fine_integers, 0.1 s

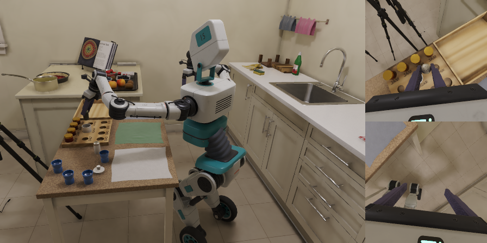R 362 -250 140, 0 0 -100, 0 -100 0, 128. L 584 466 121, 40 20 -89, 44 -90 0, 31. Base. Camera -699 1171 744, 56 -71 -44, -77 -63 4
36237,-25004,14004,31405,2,5,12800,58389,46591,12144,-28825,-6654,-6840,3099,0,0,0

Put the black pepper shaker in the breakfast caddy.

36216,-25010,13993,31416,1,0,12800,60178,44059,11345,-28961,-6287,-6872,2753,-5,0,-1
